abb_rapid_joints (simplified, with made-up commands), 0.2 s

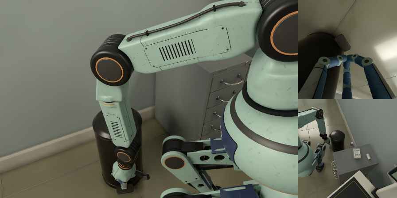R joints 10 90 84 8 -19 -60, 367 -109 132, 17 -12 -98, 73 68 4, 0, tips 0 -9 144, 6 2 144, -6 2 144. Torso joints 9. Camera 226 451 1005, 4 -79 -61, -100 -5 0
MoveAbsJ [10.1,90.3,83.6,8.2,-18.5,-60.5], v10, fine, tool0;
g_MoveTo 0.0;
Set_thumb [0.0,-9.1,144.1];
Set_index [5.8,1.9,144.3];
Set_middle [-5.8,1.8,144.3];
Set_torso [8.6];

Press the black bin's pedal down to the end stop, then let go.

MoveAbsJ [11.3,95.1,75.8,7.0,-15.3,-59.4], v200, fine, tool0;
g_MoveTo 0.8;
Set_thumb [0.0,-11.9,144.8];
Set_index [5.5,2.6,144.1];
Set_middle [-5.5,2.6,144.1];
